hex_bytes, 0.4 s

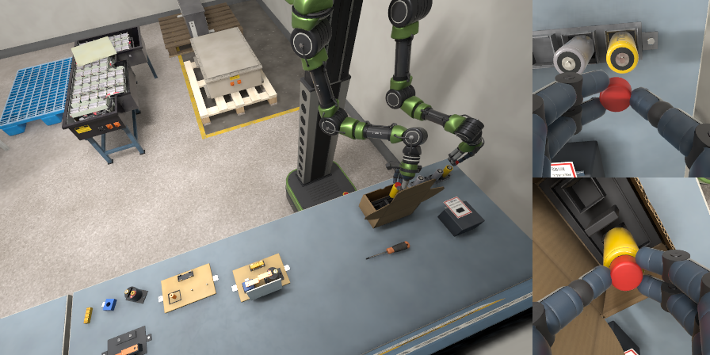R 503 1007 643, 0 100 0, 14 0 99, 16, tips 0 -15 144, 12 19 147, -12 19 147. L 832 1054 793, 0 100 0, 99 0 17, 15, tips 0 15 145, 12 -17 147, -12 -18 147. Base. Camera 1196, -6 82 58, 100 7 0

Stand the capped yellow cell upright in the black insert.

9986599438068169E4FD28008008008008008008008008007FB7FD802800800800FFC800800800800800800800800800800800800
